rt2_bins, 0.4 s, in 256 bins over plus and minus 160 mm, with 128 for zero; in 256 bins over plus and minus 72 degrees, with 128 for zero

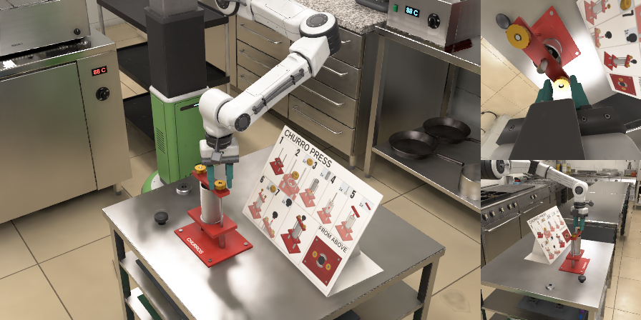R 697 -299 1048, 0 0 -100, 42 91 0, 36. Base. Camera 1837 -976 1949, -71 46 -53, 55 83 -1

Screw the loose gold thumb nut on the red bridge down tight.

0 128 128 128 128 128 213 156 128 128 128
